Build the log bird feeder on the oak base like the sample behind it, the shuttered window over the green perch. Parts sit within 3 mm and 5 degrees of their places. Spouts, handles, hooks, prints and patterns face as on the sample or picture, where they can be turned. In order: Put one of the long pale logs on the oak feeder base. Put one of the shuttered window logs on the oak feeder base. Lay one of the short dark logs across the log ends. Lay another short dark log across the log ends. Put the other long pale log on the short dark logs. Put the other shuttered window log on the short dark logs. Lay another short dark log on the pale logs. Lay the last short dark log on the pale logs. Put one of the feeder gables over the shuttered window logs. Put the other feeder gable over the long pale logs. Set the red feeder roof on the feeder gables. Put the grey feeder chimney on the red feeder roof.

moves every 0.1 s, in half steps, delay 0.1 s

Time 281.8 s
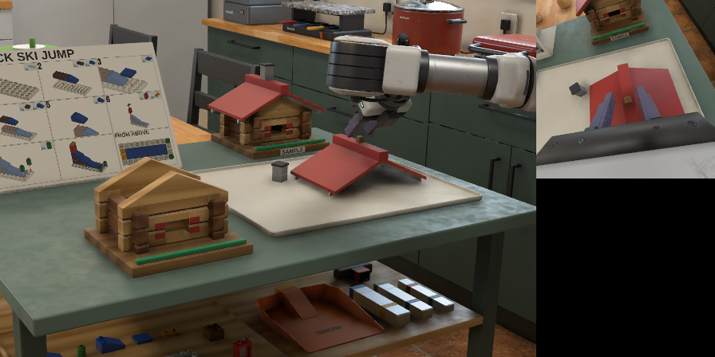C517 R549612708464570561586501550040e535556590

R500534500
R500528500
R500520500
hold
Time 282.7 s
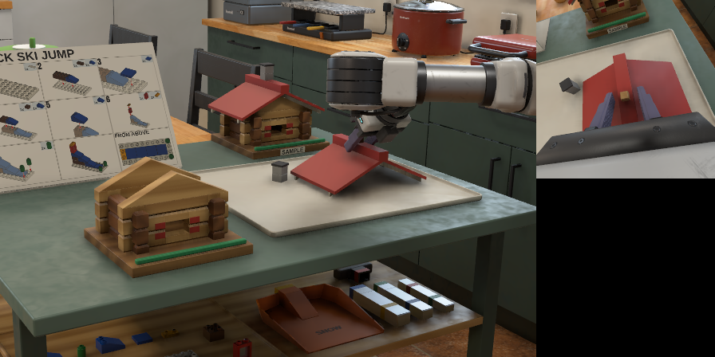C517 R549619708465570561587500550040e534561591

hold
hold
hold
hold
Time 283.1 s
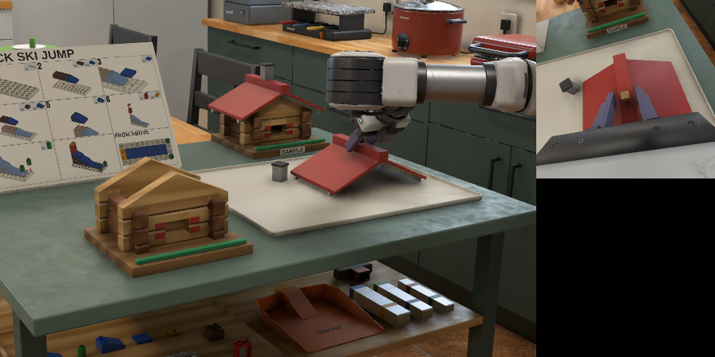C517 R549619708465570562587500549028e534561590

hold
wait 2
R500496500
R500492500
R500476500
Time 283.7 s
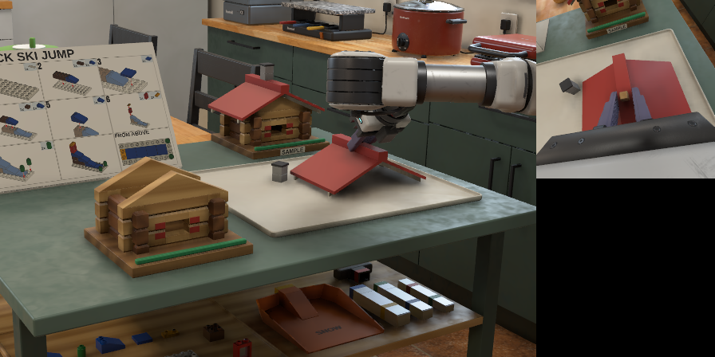C517 R549619708465571561587500549024e534561590

R499458497e501466491
R489438488e506450483
R477422476e510440461
R460414458
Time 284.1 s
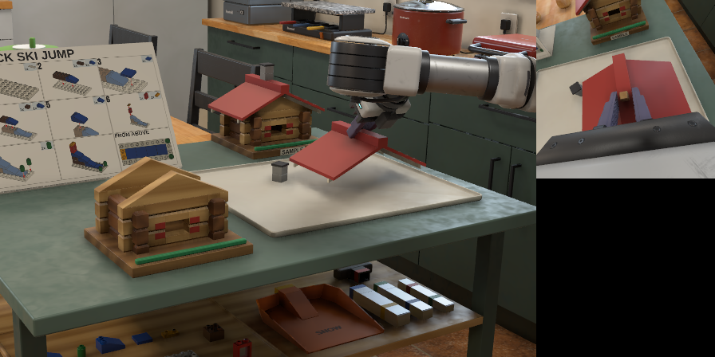C517 R547609707465571561587501550024e535556589

R447414445501498498500
R437420439
R435426435
R430434432
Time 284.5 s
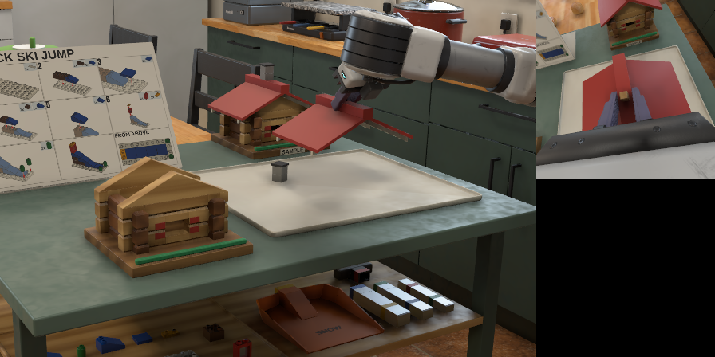C517 R537593695465571561587500550024e539545574

R426444427
R421458423e539490420
R418474420499498502500
R418486417
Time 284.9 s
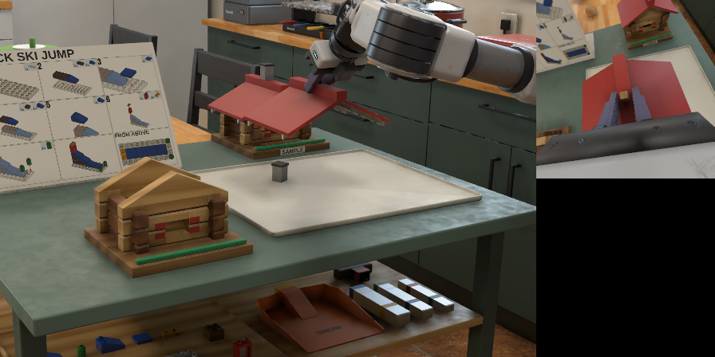C517 R521582680465571561587499550024e547541556

R416496416
R416498416
R416500416
R416500416502498501500
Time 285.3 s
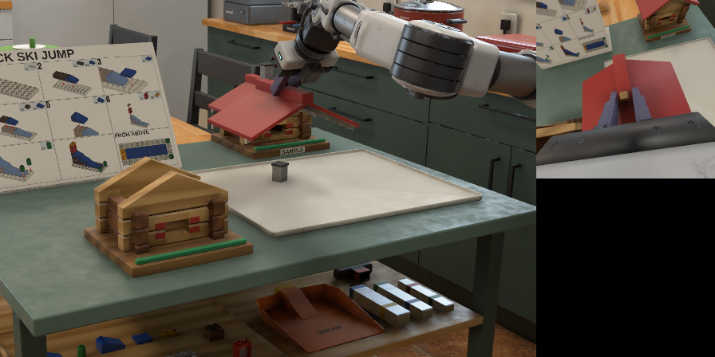C517 R505581663464571561586500551024e553545544

R416500416
R416498416500498500500
R418498417
R417498419
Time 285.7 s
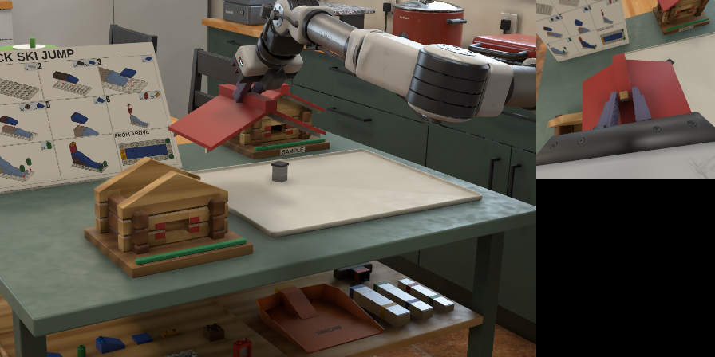C517 R488581646464570561586499551024e558552536

R416500416
R416502416499498502500
R418506417
R420512421
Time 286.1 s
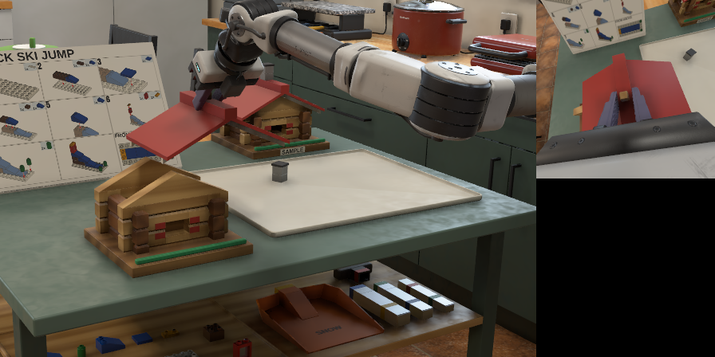C517 R471582629464571561586500552024e559558535

R424520426500498500500
R437528439
R455532455
R474534474
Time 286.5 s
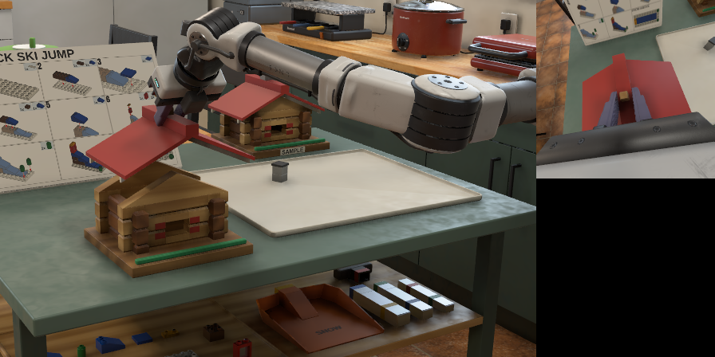C517 R457587615463570561585500552024e556562537

R489532488
R498526496
R501520498
R500510500
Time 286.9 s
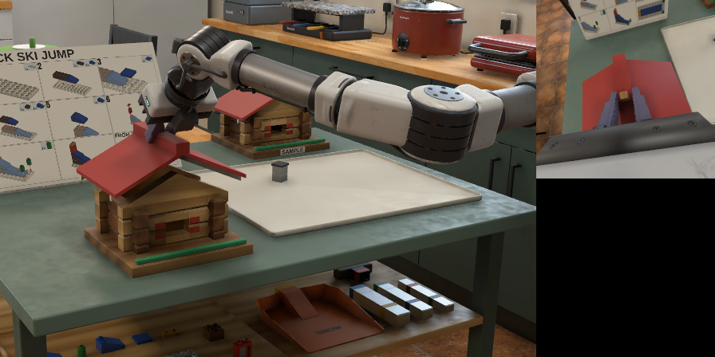C517 R455593613463571560585500552024e556566538

R500506500
R500500500
hold
hold
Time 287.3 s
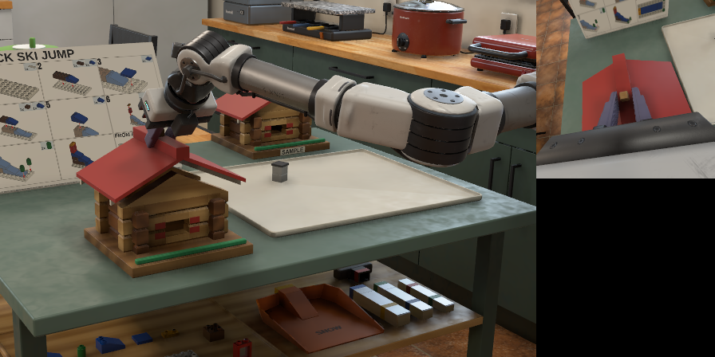C517 R455594613463571560585500552024e556567538

hold
R501502503
R502506504
R502512504
R500514500
R501516498
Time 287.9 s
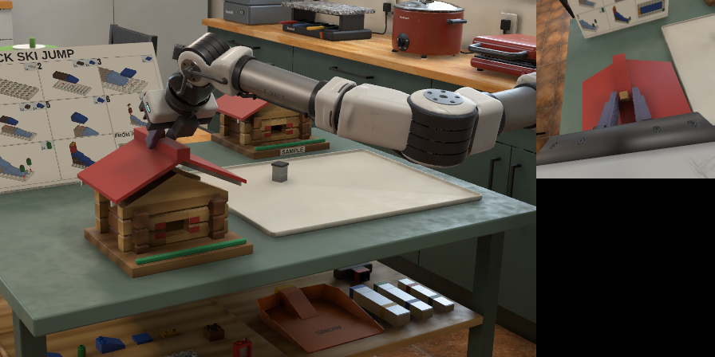C517 R455596613463571560585500552024e556568538

R501514498
R500514500
R498512499
R500512500
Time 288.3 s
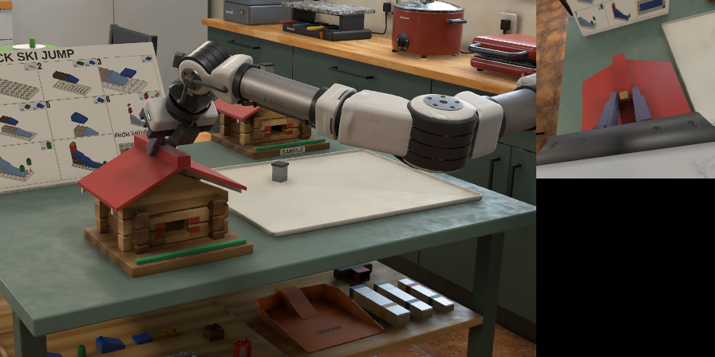C517 R455598613463571560585500552024e556569537

R501510498
R500508500
R500506500
R500504500
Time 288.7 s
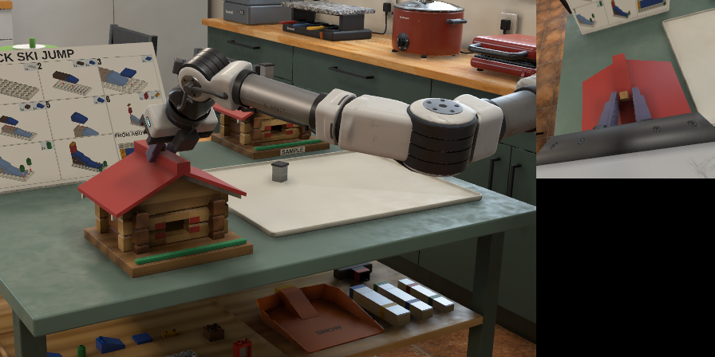C517 R455601613463571560585500552024e556571537

R500504500
hold
hold
R500502500500500500520
hold
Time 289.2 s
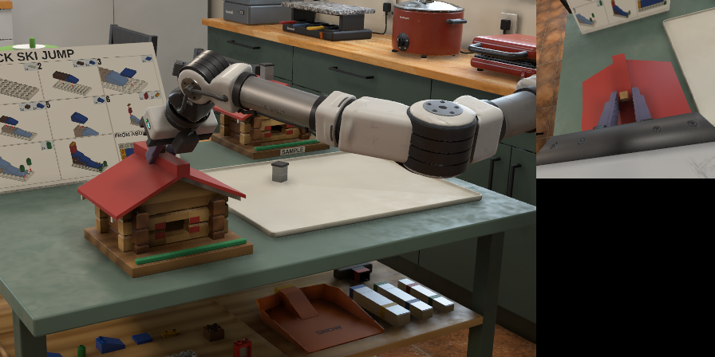C517 R455601613463570560585500552024e556571537

hold
hold
hold
hold
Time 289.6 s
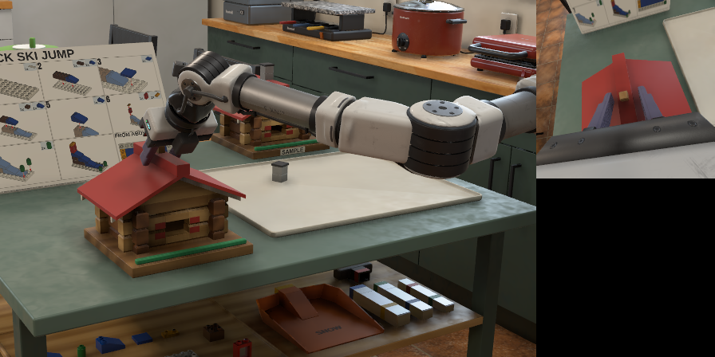C517 R455602613463570560585500552044e556571537

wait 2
R500496500500500500503
R500490500
R502476501
R502460504
R509442513500498500500
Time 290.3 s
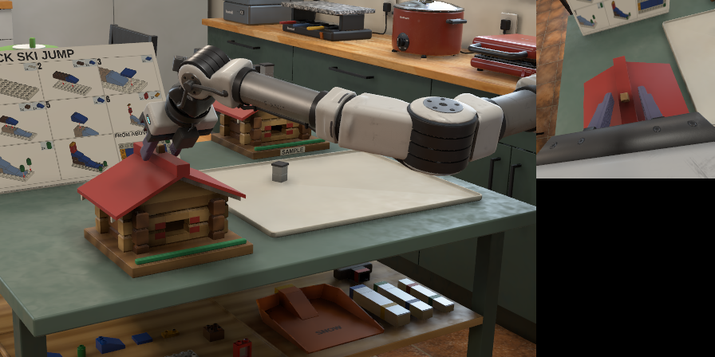C517 R455597613463570561585500552047e556569537

R516432527
R529430552500494500500
R539438572500492500500
R550458589500488500500
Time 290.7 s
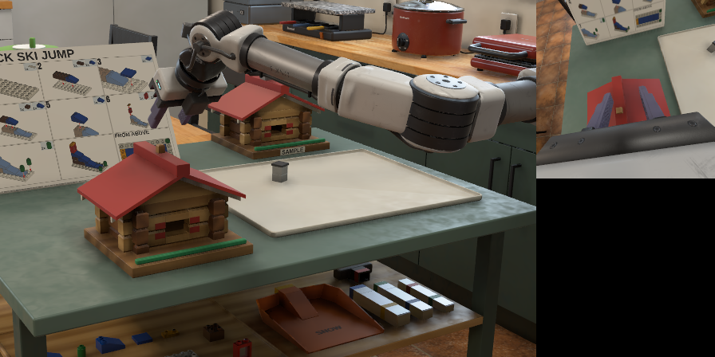C517 R459585621461570559584500555047e556562537

R555474596500488500500
R557488600500488500500
R555496599501488498500
R555502599503488499500
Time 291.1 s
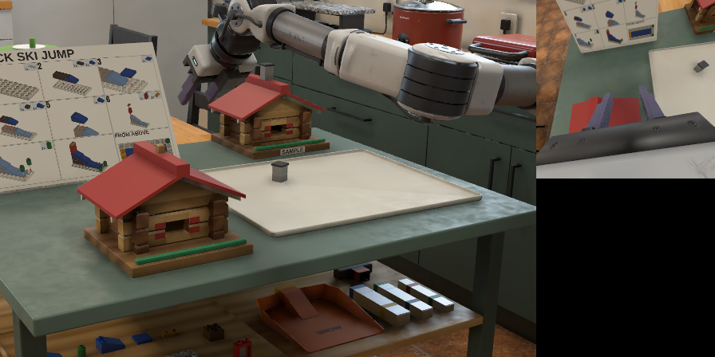C517 R471580642455571555578500563047e554550541

R556508598500488500500
R556516598500488500500
R556528598500486500500
R552542593501488498500
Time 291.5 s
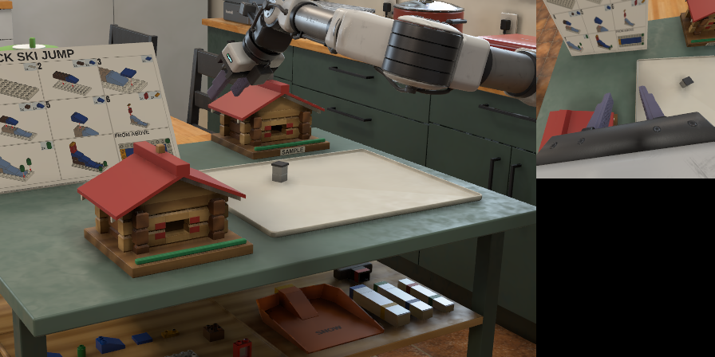C517 R481583660451571551573500569047e551544548

R550554589501488498500
R548564585501488498500
R547568582500488500500
R547570579500490500500
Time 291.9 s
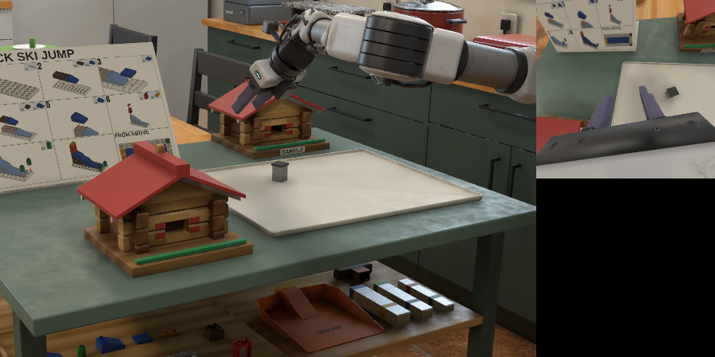C517 R491594678447571547567500575047e544544561

R545570578500490500500
R545572578500490500500
R545572578500490500500
R540570571500490500500
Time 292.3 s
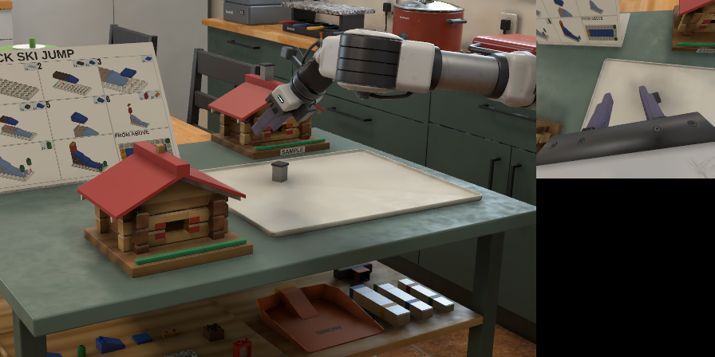C517 R500608694444571543561500579047e537552577

R535566560500492500500
R523554538e491532551
R513540520500498500500e498522529
R503522507e496510510
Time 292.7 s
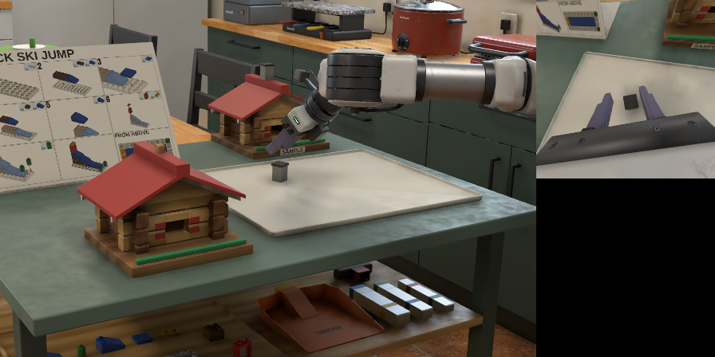C517 R506621704442571540557500582047e534561592

R501512503
hold
hold
hold
R498504499
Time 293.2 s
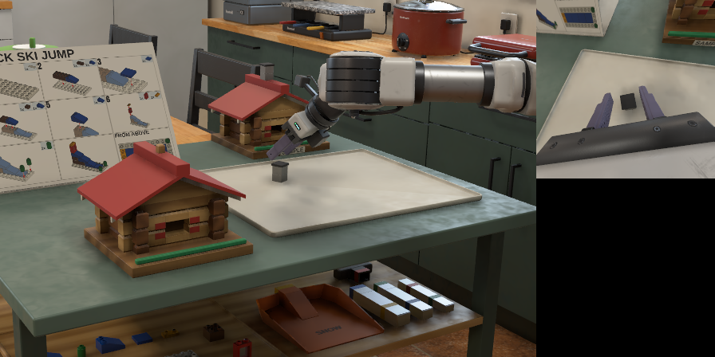C517 R506623705442571540557500582047e534562594

R498512499
R500520500
R502526501
R499528502
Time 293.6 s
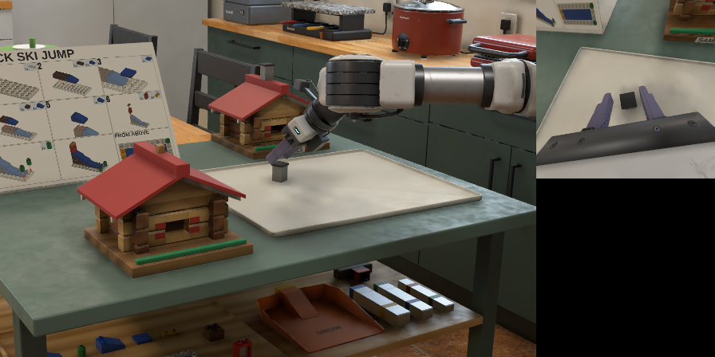C517 R506626705442571540557500582047e534563594

R500528500
R500524500
R500518500
hold
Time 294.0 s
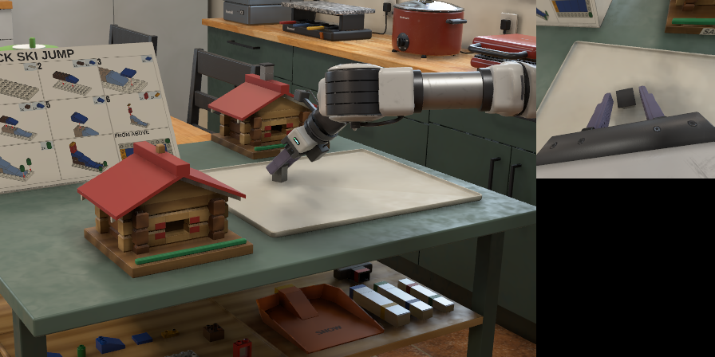C517 R506631705442571540557500582047e534567594

hold
hold
R500500500500502500460
R500500500500502500460
R498500499500500500460
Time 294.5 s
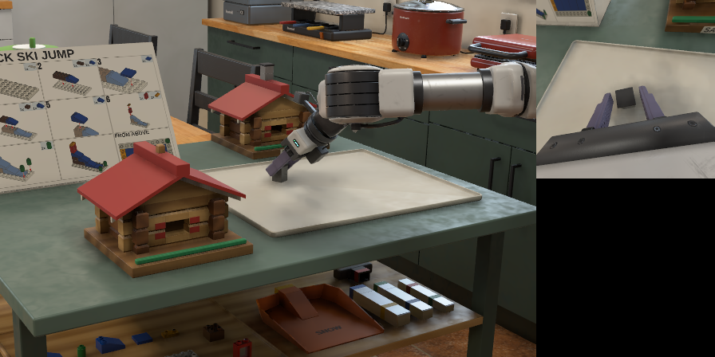C517 R506632705442571541558500582047e534568594

hold
R500500500500500500466
hold
hold
hold
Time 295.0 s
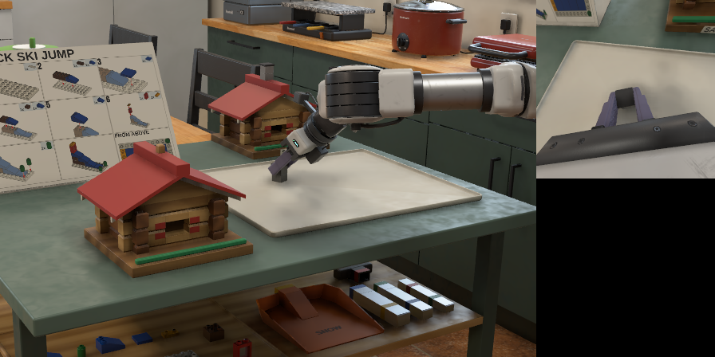C517 R506631705442571541558500582027e534568594

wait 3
R500496500
R498490496500498500500
R489474484500494500500
R481458467500488500500e500470478
R468440446500480500500
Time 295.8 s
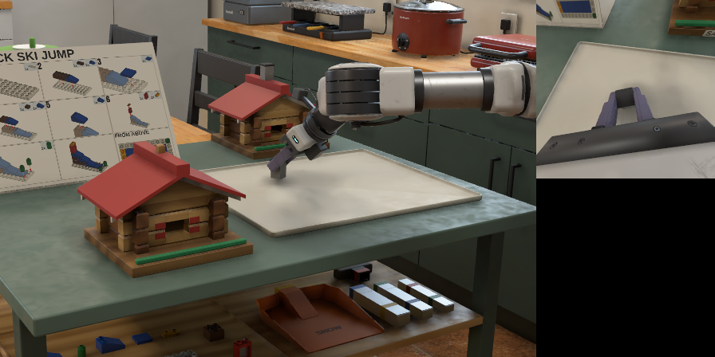C517 R505628703441571539555500583027e534567593

R460428429500474500500
R453422421500472500500
R451422417500472500500e511448450
R451424417500470500500
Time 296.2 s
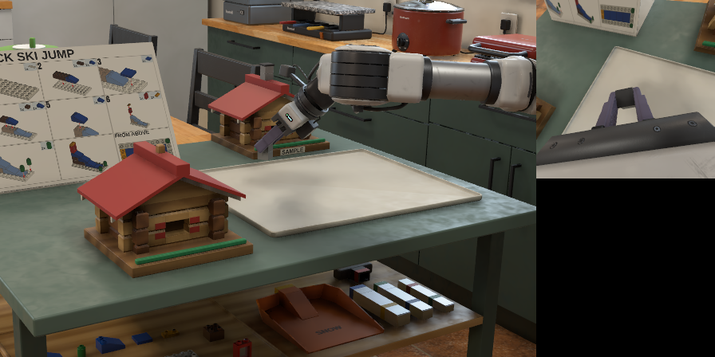C517 R497614689435571528540500592027e535558584

R451422417500470500500
R454422416500470500500
R452422415500470500500
R452426415500468500500
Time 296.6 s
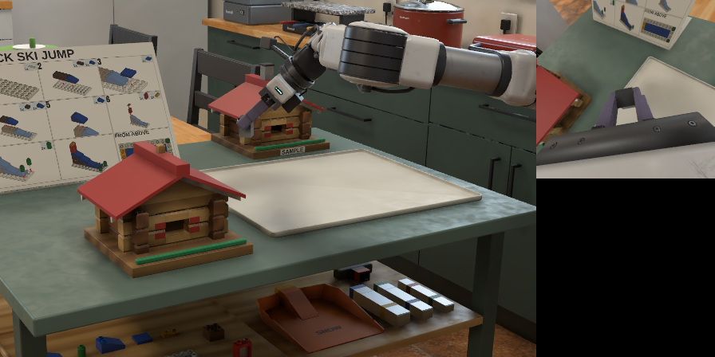C517 R487598671431571515520500598027e538549575

R450428414500468500500
R448436410499468502500
R445446404499466502500
R442464397500464500500
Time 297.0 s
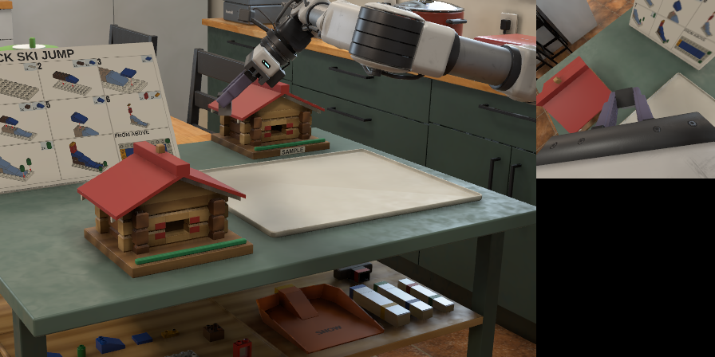C517 R477584653429570499498500600027e541542568

R442478394500462500500
R441492391498460499500
R441498391498460499500
R443500392500462500500
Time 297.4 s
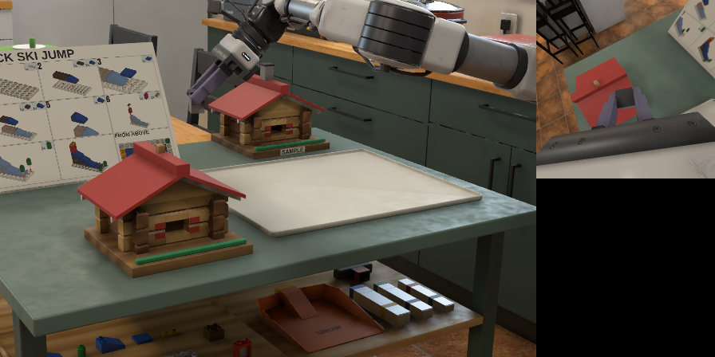C517 R465580632433571480472500596027e544539563

R447502397499464502500
R458506417499470502500
R468510439500478500500
R481514467500488500500
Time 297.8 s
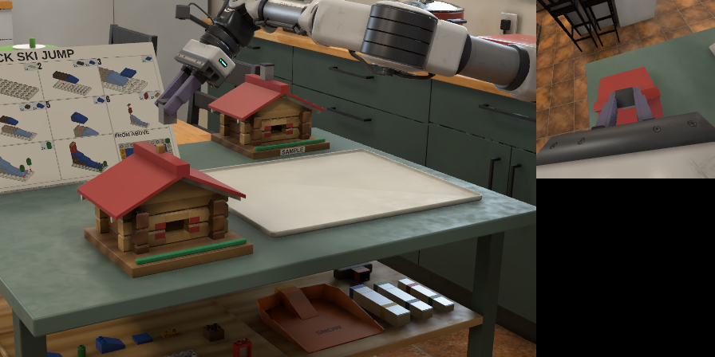C517 R455581612439571464449500586027e545541561

R491518485
R498518496
R500514500
R500508500
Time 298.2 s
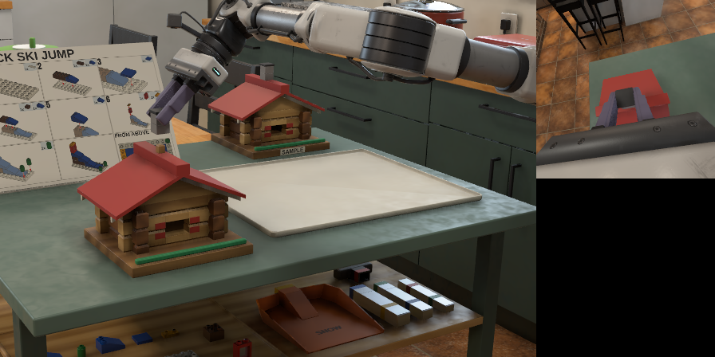C517 R454584610440571462447501585027e544542561

R500504500
R500502500
hold
hold
hold
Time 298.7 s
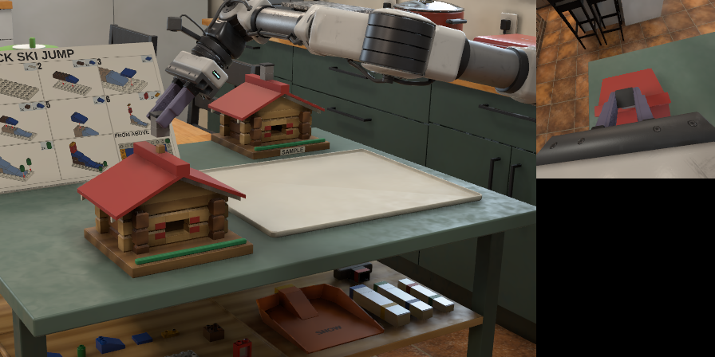C517 R454585610440571462447500585027e544543560

R502502501500498500500
R501506503
R499510502
R499510502
R500512500
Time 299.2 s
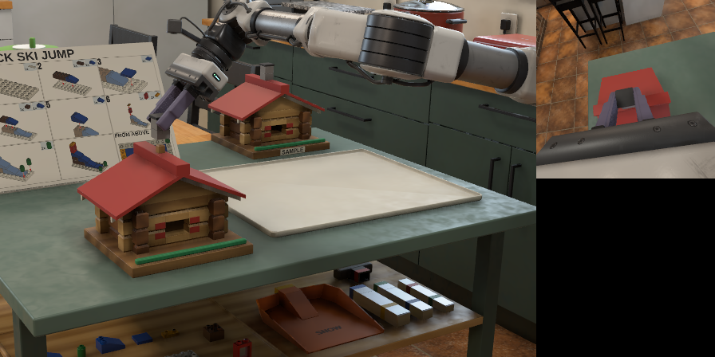C517 R454586610440571462447500584027e544543561

R500512500
R500514500
R500512500
R500512500
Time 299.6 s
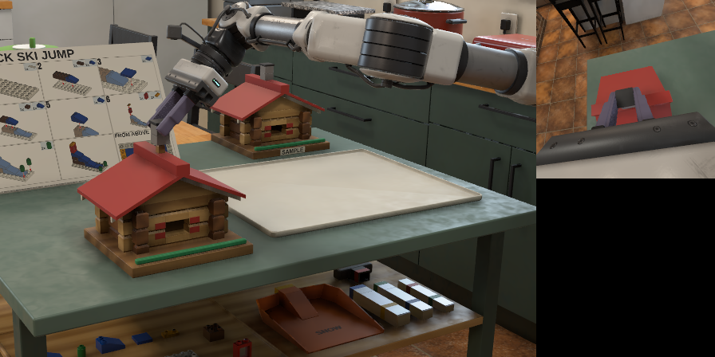C517 R454589610440571462447500585027e544544561

R500512500
R500512500
R500510500
R500508500
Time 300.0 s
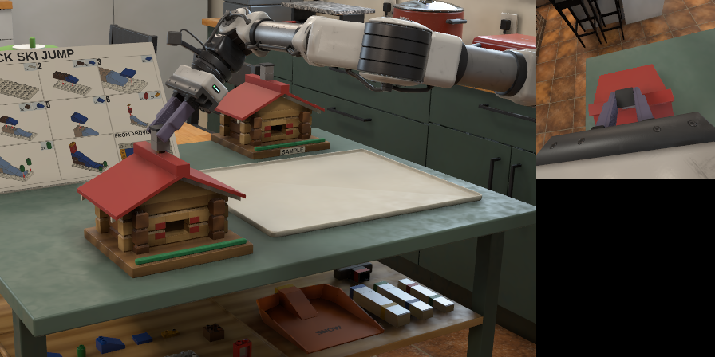C517 R454591610440571462447500585027e543546561

R500508500
R500506500
R500504500
hold
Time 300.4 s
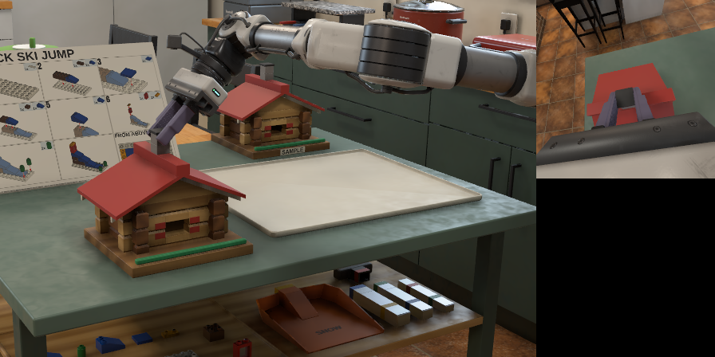C517 R454593610440571462447500585027e543546561

hold
R500504500500500500521
hold
hold
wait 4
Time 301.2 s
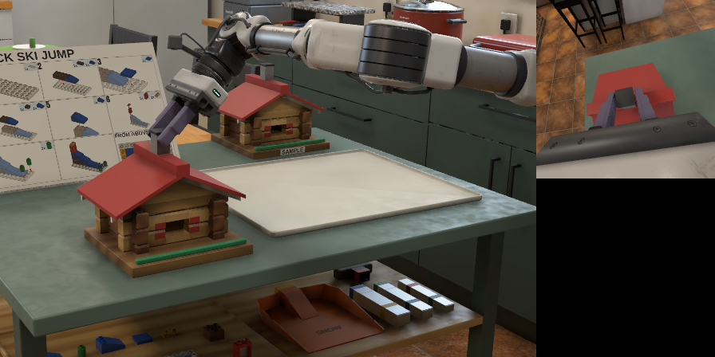C517 R454593610440571462447501585047e543547561

hold
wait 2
R500496500
R502488501
R505470503
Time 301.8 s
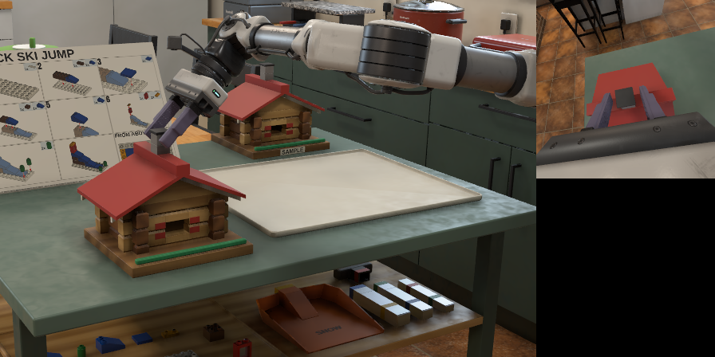C517 R454593610440571462447500585048e543547561

R510452506
R520430510
R528416515
R534410521
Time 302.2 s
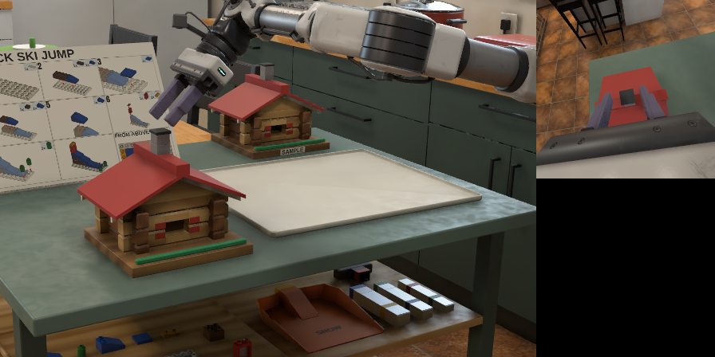C517 R457582611440570462447500585048e544542561

R535416523
R532436520
R524458515
R514488509
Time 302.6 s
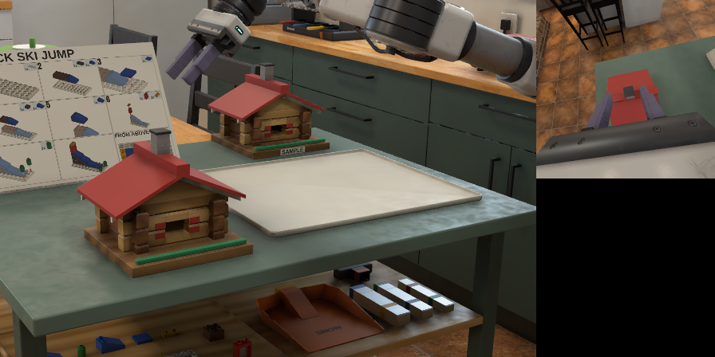C517 R463566616440570462447500585048e546533562

R507508504
R502518501
R500514500
hold
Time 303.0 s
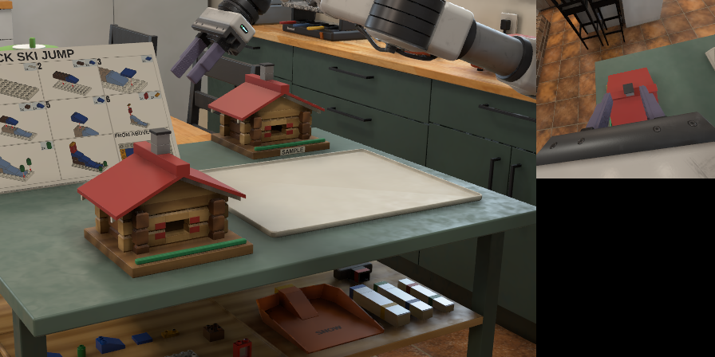C517 R465567616440570462446500584048e547533562

hold
hold
hold
hold
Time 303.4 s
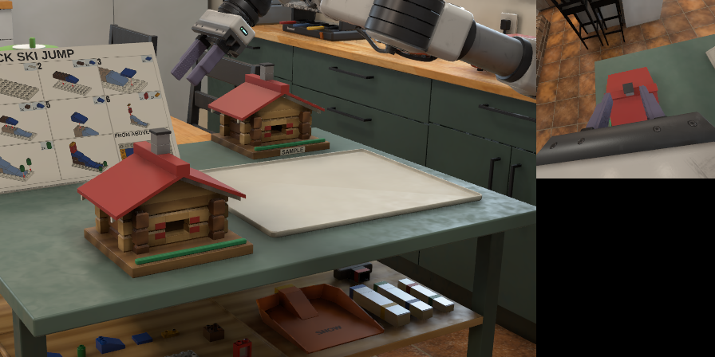C517 R465568616440570462447500585048e546533562

hold
hold
hold
hold
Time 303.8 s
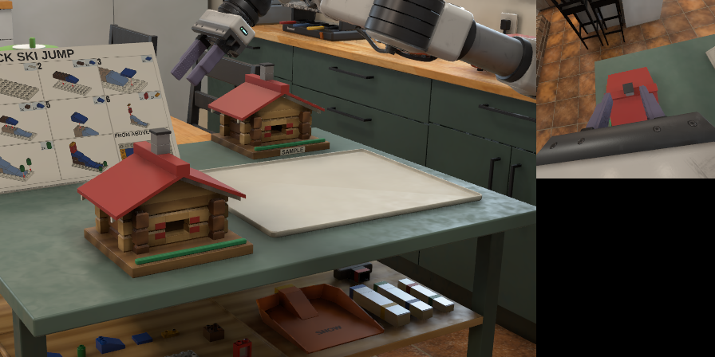C517 R465568616440570462447500585048e546533562

done
